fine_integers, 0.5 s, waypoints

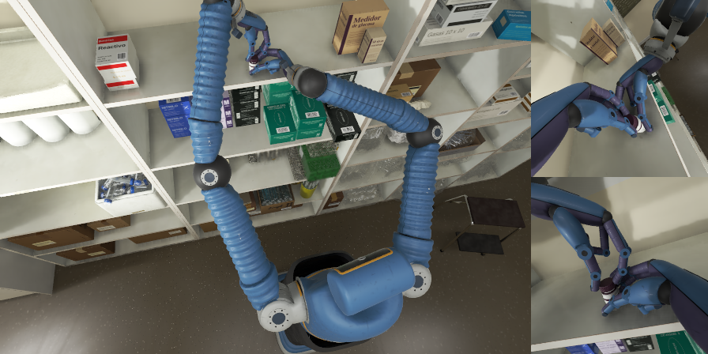R 749 170 1699, 37 82 -43, 93 -36 13, 30, tips 16 20 145, 24 66 142, 7 65 142, -9 36 58. L 756 175 1745, -1 6 -100, -30 95 6, 23, tips 17 -23 145, 24 -63 143, 5 -60 142, -9 -36 57. Camera -21 311 2400, 44 -11 -89, -21 -98 2
74874,17031,169914,-18405,-13747,-12684,3009,1619,2050,14454,2392,6598,14236,650,6519,14203,-880,3576,5805,75620,17489,174488,4819,-30996,-888,2337,1703,-2308,14482,2372,-6262,14256,536,-6028,14188,-870,-3573,5740

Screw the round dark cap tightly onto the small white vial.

74866,16815,169954,-18371,-13747,-12637,1430,1737,3852,14462,2264,5618,13928,644,5841,14061,-879,3517,5811,75553,17394,174395,1072,-31349,-859,835,1659,-5620,14137,2097,-4440,13557,545,-4585,13514,-867,-3511,5779
